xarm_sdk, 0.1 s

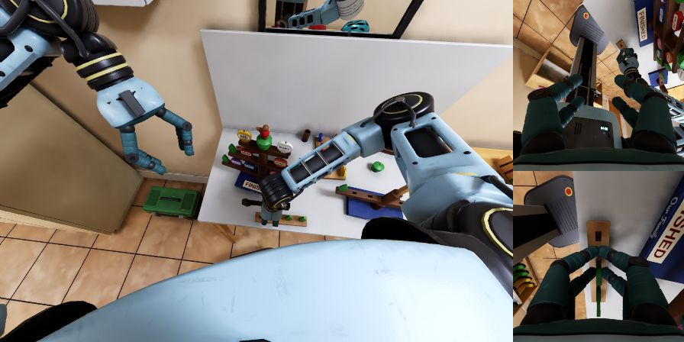R 269 -102 51, 0 0 -100, 95 -32 0, 0, tips 19 -6 130, 19 7 131, -19 10 131, -19 -9 132. L 343 98 390, -37 -20 -91, 48 -88 0, 43, tips 19 29 131, 19 -30 131, -19 -30 131, -19 29 131. Base. Head -14 60. Camera 118 -16 662, 48 -12 -87, -24 -97 0
right.set_servo_cartesian([269.3, -102.0, 51.1, -179.9, 0.0, 71.2])
right.set_gripper_position(0)
right.move_thumb(18.6, -5.7, 130.4)
right.move_index(18.6, 6.5, 130.5)
right.move_middle(-18.6, 10.0, 131.5)
right.move_ring(-18.6, -9.4, 131.6)
left.set_servo_cartesian([342.9, 97.8, 389.8, -179.9, 25.1, 28.9])
left.set_gripper_position(325)
left.move_thumb(18.6, 29.3, 131.0)
left.move_index(18.6, -29.6, 131.2)
left.move_middle(-18.6, -29.7, 131.0)
left.move_ring(-18.6, 29.1, 130.7)
base.move(0.0, 0.0, 0.0)
head.move(-13.9, 60.1)

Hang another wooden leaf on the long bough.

right.set_servo_cartesian([269.3, -101.7, 67.7, -179.9, 0.0, 71.2])
right.move_thumb(18.6, -5.4, 129.3)
right.move_index(18.6, 3.3, 128.8)
right.move_middle(-18.6, 2.9, 128.5)
right.move_ring(-18.6, -2.3, 128.6)
left.set_servo_cartesian([342.9, 98.0, 389.8, -179.9, 25.1, 28.9])
left.set_gripper_position(326)
left.move_index(18.6, -29.7, 131.1)
left.move_middle(-18.6, -29.2, 131.4)
left.move_ring(-18.6, 28.8, 130.7)
